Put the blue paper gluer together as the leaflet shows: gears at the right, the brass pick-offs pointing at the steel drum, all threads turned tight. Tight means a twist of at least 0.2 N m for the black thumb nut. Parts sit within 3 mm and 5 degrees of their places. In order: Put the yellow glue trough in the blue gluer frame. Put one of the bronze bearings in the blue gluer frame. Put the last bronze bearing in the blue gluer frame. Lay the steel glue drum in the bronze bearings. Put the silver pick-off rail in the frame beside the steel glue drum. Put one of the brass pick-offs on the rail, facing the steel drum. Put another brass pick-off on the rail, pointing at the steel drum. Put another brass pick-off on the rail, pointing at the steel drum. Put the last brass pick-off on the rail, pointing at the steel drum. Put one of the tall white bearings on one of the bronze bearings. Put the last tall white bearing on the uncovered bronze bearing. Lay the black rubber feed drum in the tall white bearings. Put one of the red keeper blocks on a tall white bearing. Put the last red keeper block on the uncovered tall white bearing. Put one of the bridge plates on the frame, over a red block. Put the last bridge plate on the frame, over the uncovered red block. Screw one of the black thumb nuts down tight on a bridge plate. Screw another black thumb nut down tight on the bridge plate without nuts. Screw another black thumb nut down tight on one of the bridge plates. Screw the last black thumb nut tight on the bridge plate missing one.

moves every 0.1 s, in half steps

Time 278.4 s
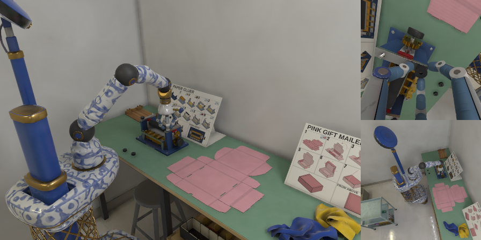C525 R473691633500600500420500440032t500476647i521512647m479512647e439594568

R500500500500510500500t500503500i497498500m503498500
R500500500498520499500t500505500i495497500m505497500
R500500500498530499500t500505500m505497500
R500500500500544500500t500505500i495497500m505497500
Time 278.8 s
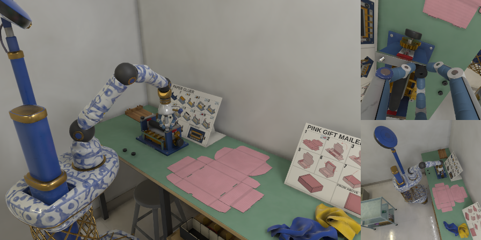C525 R473691633501600500413500451024t500481647i517510647m482511647e438594570

R498500499500572500500t500505500i495497500m501499500
R500500500500600500500t500501500i498499499m503498499
R500500500500612500500t500505497i493497496m508495496
R500498500498614499500t500509495i487494493m513492493
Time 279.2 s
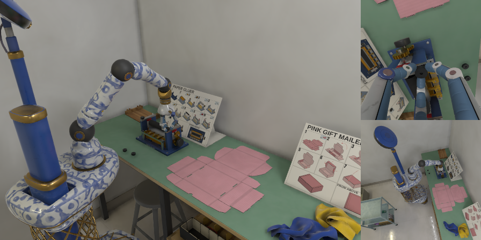C525 R473691633500600500401500516021t500482647i516508647m484510647e433590574

R500498500498616499500t500512494i484493492m514491492
R500498500500616500500t500511495e483490520
R500498500500614500500
R500498500500614500500
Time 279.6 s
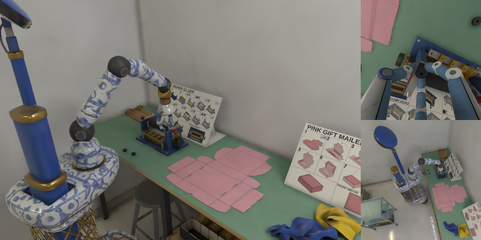C525 R473692633500600500448500585019t500483646i516508647m485510647e429588579

R500498503500614500500i484494492
R502498501500616500500
R502498501498616499500
R502498501498614499500
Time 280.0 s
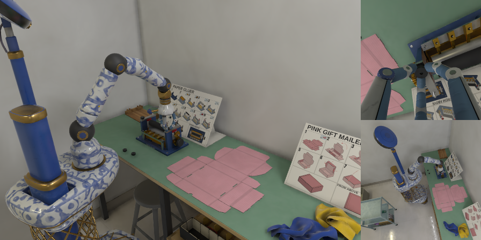C525 R473692633500600500531500595019t500483646i516507647m485509646e425586584

R502496501500614500500
R502496501501614498500
R502498501500614497500i484496492m512491493e487498515
R503498500498616499500
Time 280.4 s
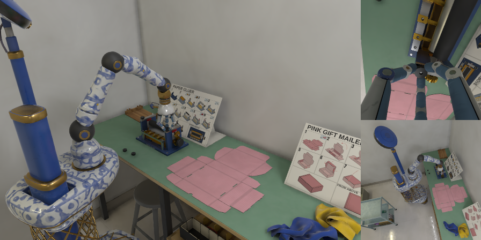C525 R473692633501600500592499540019t500482647i516507646m485509646e421585588

R503496500500616500500
R503496500501614498500
R503498500500614497500
R503496500498614499500
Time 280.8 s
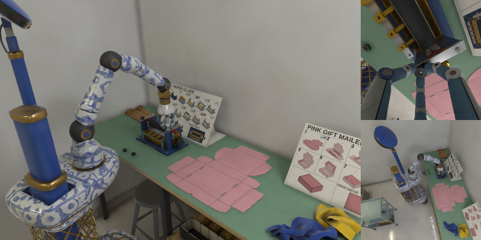C525 R473692633501600500590499456019t500482647i515508646m484508647e418585592

R504496498500616500500
R502496497501616498500
R501496498498614499500i487495494m514493493
R501496498498614499500
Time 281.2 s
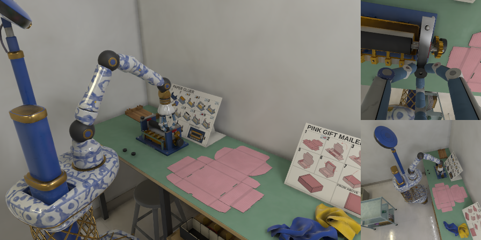C525 R473692633500600500526500403019t500482647i515508646m484508647e415585597

R501496498498614499500e488500513
R501496498501614498500
R501496498501614498500
R501496498500608500500
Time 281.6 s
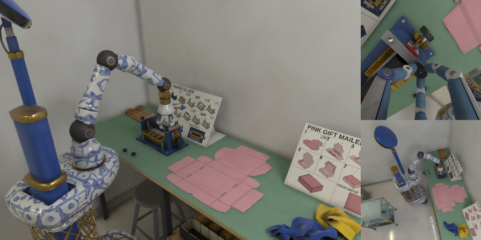C525 R473692633501600500444501417019t500483646i515508647m484509647e412586600

R501496498500568500500
R500496500498524499500
Ri486494493m515491492
R500496500500500500500t500507497i490496495m510494495
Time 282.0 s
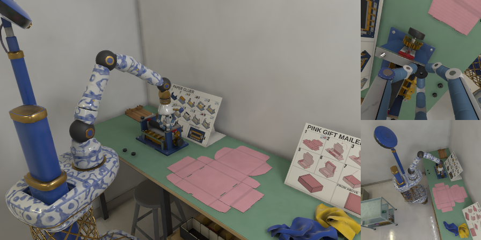C525 R473692633501600500422500438019t500483646i515509647m484509647e411586602

hold
R501496498500498500500t500505497i492497496m508495496
R501496498500488500500t500502499i497499499m503498499
R498498499500476500500t500499500i501500500m499500500
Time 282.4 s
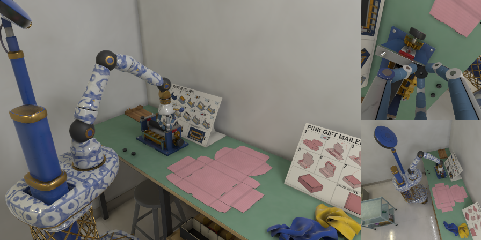C525 R473692633501600500424500435021t500483646i515509647m483510647e411586602

R498498499500458500500t500499500i501500500
R500498500500438500500t500498500i502500500m499501500
R500500500500416500500t500498500i502501500m499502500
R500500500499398502500t500495500i505502499m497503499
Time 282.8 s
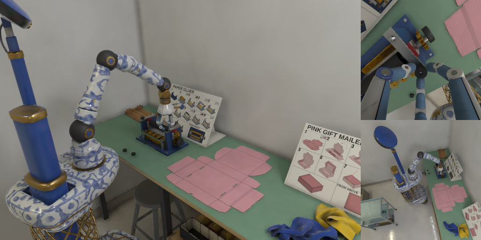C525 R473691633501600500459500409025t500480647i517510647m481510648e413586600

R500500500499390502500m498502499
R500500500500388500500i503502500
R498500499502388501500i501501500
R500500497502386501500
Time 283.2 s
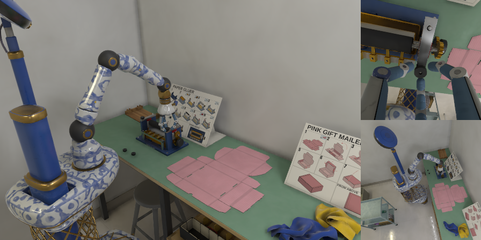C525 R473691633501600500550499413032t500476647i521512647m479512647e416585596

R501500498500386500500m501500500
R500500500500388500500e519500477
R499500502499388502500
R500500500499388502500
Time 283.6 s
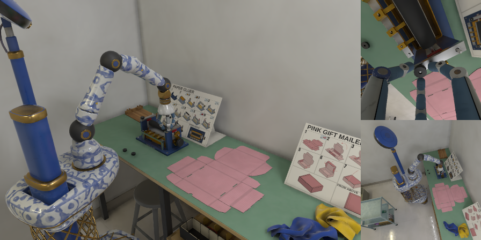C525 R473692633501600499598499480032t500476647i521512646m479512647e419585591

R500500500502388501500
R500500500502388501500
R500500500500388500500
R500500500500388500500
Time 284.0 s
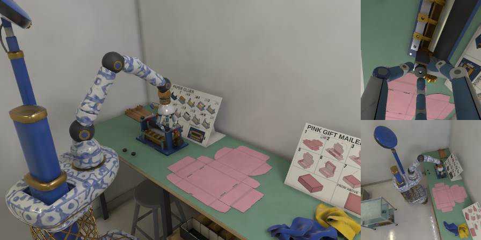C525 R473692633501600500580499560032t500476647i521512646m480512647e422585587

R500500500499388502500
R500500500499388502500
R500500500502388501500
R500498500502388501500e521506474
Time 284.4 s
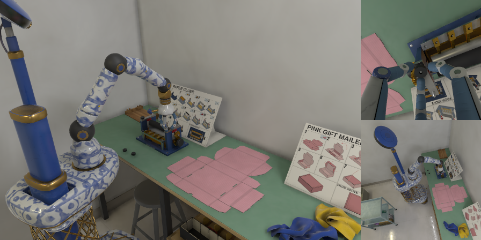C525 R473692633501600500520500598032t500476647i521512646m480512647e425586583

R500498500500386500500
R500500500500386500500
R500500500500388500500
R500500500500388500500
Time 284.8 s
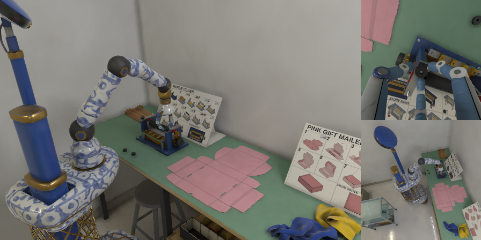C525 R473691633501600500432501573032t500476647i521512646m480512647e430588578

R498500499500388500500
R498500499500388500500
R500500500500388500500e527518473
R500500500500388500500
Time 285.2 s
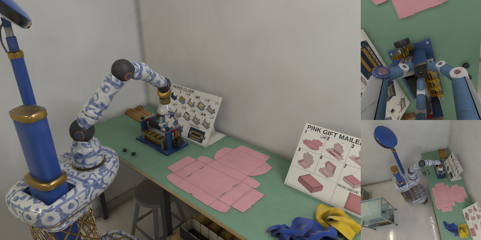C525 R473692633501600500400501498032t500476647i521512646m480512647e434591573

R500500500502388501500
R500500500502396501500
R501500498500434500500
R500500500500476500500
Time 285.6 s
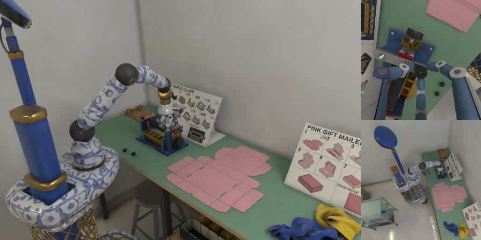C525 R473692633501600500419500441032t500476647i521512646m480512647e439594569

hold
hold
R500498500500510500500t500503500i498499500m502498500
R500498500500520500500t500505500i496498500m504497500
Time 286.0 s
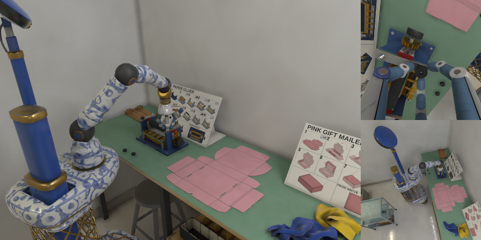C525 R473691633501600500418500443031t500477647i520512646m480512647e439594569

R500500500500530500500t500505500m504497500
R501500498500542500500t500505500i496497500m505497500
R500500500500572500500t500505500i496497500m505497500
R500500500500600500500t500501500i498499500m501500500
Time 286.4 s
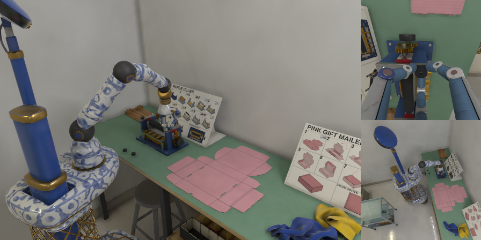C525 R473691633500600500403501475022t500482647i517509647m484510648e436592571

R500500500499612502500t500504498i494498498m506495497
R500500500497614500500t500508495i489495494m510492493
R500500500498616499500t500511494i485493492m514489491
R500498500498616499500i485494492m513490492
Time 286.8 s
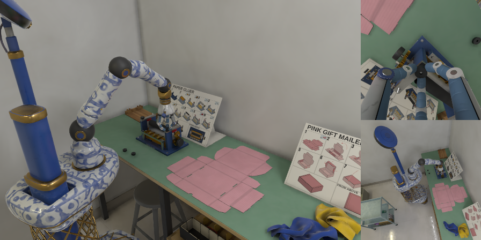C525 R473692633500600500417500556020t500483646i516508646m485510646e431589577

R502498501500614500500e483492517
R502498501500614500500m512490493
R501498498500616500500
R502498501498614499500
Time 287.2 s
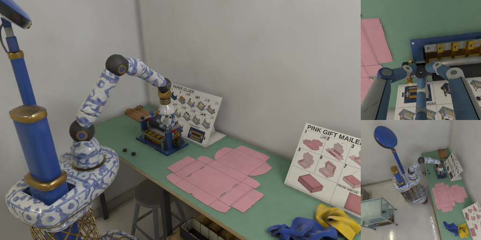C525 R473692633500600500499500600019t500483646i516509646m485510646e427587581

R502498501498614499500
R503498500500614500500
R503498500501616498500
R503498500498614499500
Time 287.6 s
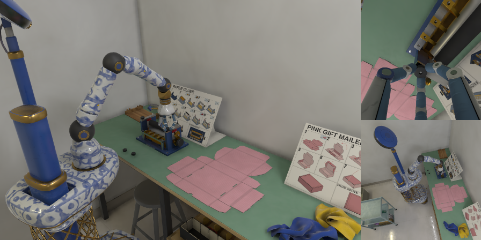C525 R473692633501600500575499566019t500482646i516508646m485509646e423586586

R501498498498614499500e487496515
R501498498500614500500
R501498498501616498500i487495493m511490493
R503498500498616499500
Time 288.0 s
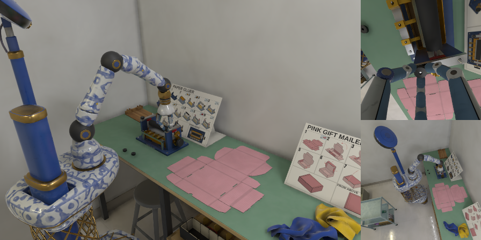C525 R473692633501600500599499486019t500482646i516508646m485508646e420585590

R501496498498614499500
R501496498500614500500
R500496500501616498500
R500498500500616497500
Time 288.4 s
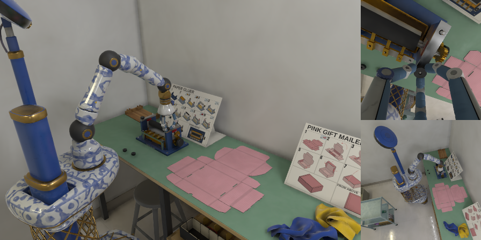C525 R473692633501600500554500416019t500482646i515509646m484508646e417585594

R500496500498614499500
R500496500500614500500e489502515
R502496501500614500500
R501496498498616499500
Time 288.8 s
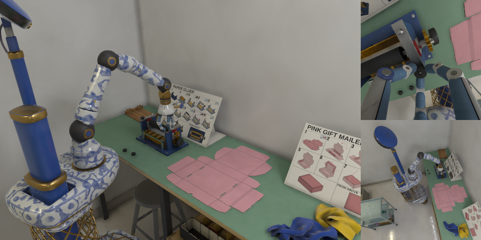C525 R473692633500600500472500404019t500483646i514509645m483508647e414586598

R502496501498614499500i489494494
R500496500500606497500
R500496500501568498500
hold
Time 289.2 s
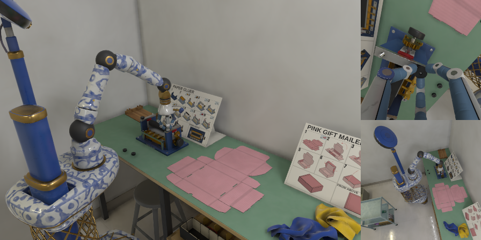C525 R473692633500600500421500438020t500483646i515510646m483509647e411586602

Ri489492494m514490492
R502496501
Rt500508497i492494496m511493495
R502496501500488500500t500502499i497498498m504497498
R500498500500474500500t500499500i500501500m499500500
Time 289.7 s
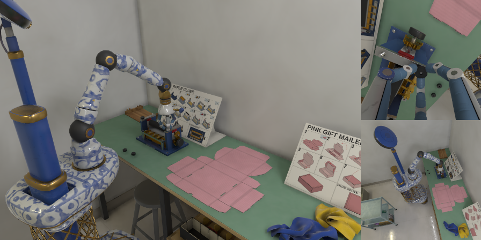C525 R473692633500600500425500434021t500483646i516510646m483509647e411586602

R500498500500456500500t500498500i501501500m499500500
R500498500500438500500t500498500i501501500m499501500
R500500500500416500500t500498500i502501500m499501500
R498502499500398500500t500497500i502501500m498502500
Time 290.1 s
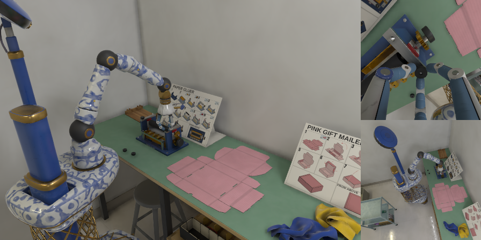C525 R473692633501600500468500405026t500480646i517511646m480510647e413586600

R498502499500390500500m498502499
R500500500500390500500t500498500e519498477
R500500500499390502500t500498500i502500500
R501500498499390502500i502500500
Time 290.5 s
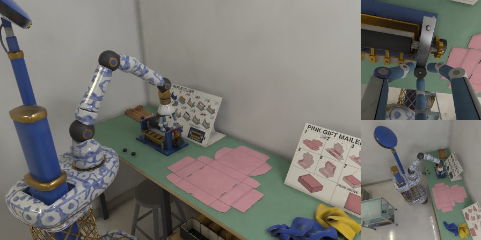C525 R473692633501600499548499412030t500477646i519512646m479512646e416585596

R500502500500388500500i502500500
R500500500502390501500t500499500
R500500500502390501500m501500500
R500500500500390500500
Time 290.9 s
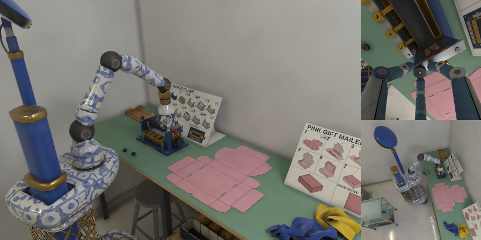C525 R473692633501600500597499476031t500476646i520512646m479512646e419585592

R500500500500390500500
R498500499499390502500
R500500497499390502500
R500500500502390501500e520504475
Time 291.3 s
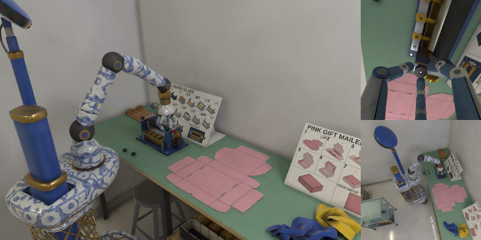C525 R473692633501600500583499555031t500476646i520512646m480512646e422586588

R500500500502390501500
R500500500500388500500
R500498500500388500500
R500498500500390500500
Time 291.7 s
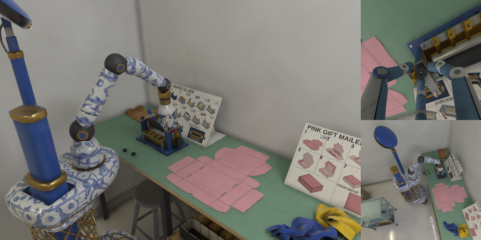C525 R473692633501600500516500599031t500476646i520512646m480512646e425586583

R500500500500390500500
R500500500499390502500
R500500500499390502500e525512476
R500500500502390501500
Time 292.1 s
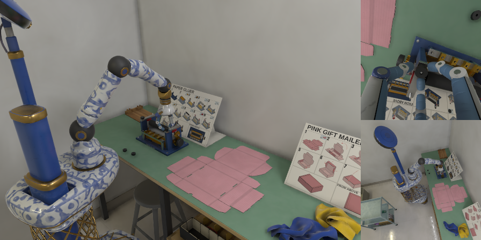C525 R473692633500600500438500578031t500476646i520512646m480512646e430588579

R500500500502390501500
R500500500500398500500
R500500500500436500500
R500500500500476500500
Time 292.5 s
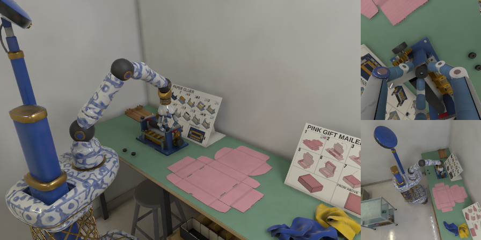C525 R473692633500600500405500530031t500476646i520512646m480512646e433590575

hold
hold
R498500499500510500500t500502500i498499500m502499500
R498498499500520500500t500504500i497498500m504498500
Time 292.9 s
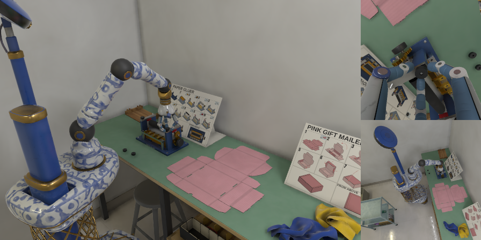C525 R473692633500600500406500534029t500477646i519511646m480511646e433590575

R500498500500530500500t500504500i497498500
R500500500501544498500t500504500i496498500m504498500
R500500500501568498500t500504500i496498500m504498500
R500500500500592500500t500504500i496498500m499500500
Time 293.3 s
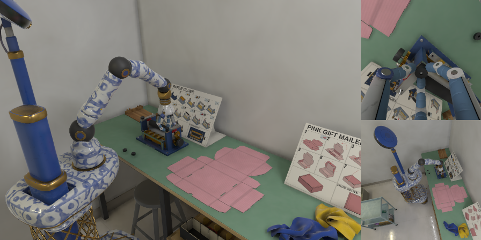C525 R473692633501600500428500569022t500481647i517509647m484510647e431589577

R500500500499602502500t500504498i494497497m505496497
R500500500500604500500t500511494i484493491m515490491
R500500500500606500500t500518490i475488484m524485484
R500498500500606500500t500519489i474488483m525485483e487494515
